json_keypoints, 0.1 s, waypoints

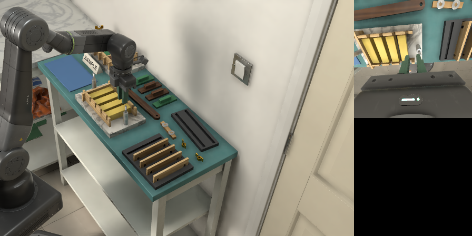R 524 -94 137, 0 0 -100, -28 -96 0, 18. Base. Camera -471 -981 1234, 63 40 -66, 59 -80 7
{"arm": {"points": [524.8, -94.0, 256.6, 529.6, -75.8, 136.6, 519.2, -112.1, 136.6]}, "base": [0.0, 0.0, 0.000]}

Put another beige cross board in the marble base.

{"arm": {"points": [516.8, -121.3, 256.8, 522.1, -103.5, 136.8, 511.3, -139.7, 136.9]}, "base": [0.4, 0.4, 0.000]}
